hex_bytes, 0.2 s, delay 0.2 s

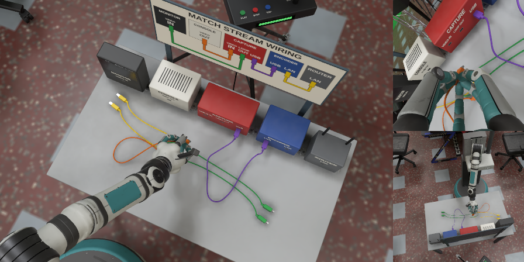R -53 1295 360, 32 72 62, -47 68 -56, 10, tips 0 -13 144, 10 -3 143, 7 10 143, -6 12 144, -12 -6 144. Base. Camera 1403, 0 95 30, 100 0 0

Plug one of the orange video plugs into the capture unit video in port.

8807948F98FD5A0826FFF800800800800800800800800800800800800800800800800800800
